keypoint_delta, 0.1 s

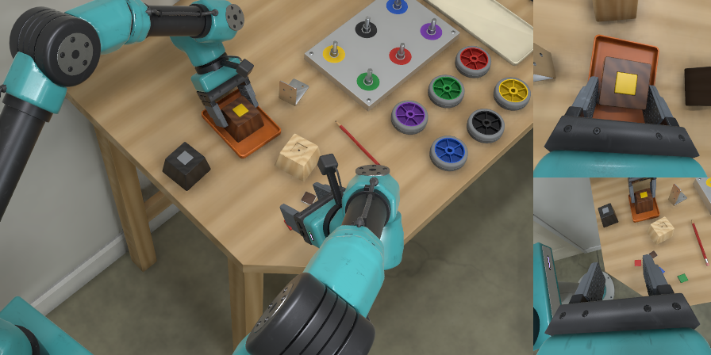R 79 1260 705, -50 59 64, 79 1 61, 60. L -48 1432 1019, 42 75 -52, -78 0 -63, 68. Camera 1461, 1 86 52, 100 -1 0

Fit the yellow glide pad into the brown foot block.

L500501500488500490512500509
